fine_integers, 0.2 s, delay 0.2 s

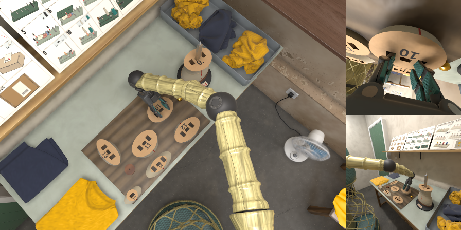R 762 -199 72, -62 -25 -74, 37 -93 1, 47. Base. Camera 375 -90 1452, 24 -11 -97, -43 -90 -1
76220,-19928,7160,27602,5191,-10552,4679,0,0,0

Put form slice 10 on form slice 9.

76499,-20410,15697,26212,8204,-9923,3721,-3,1,-3
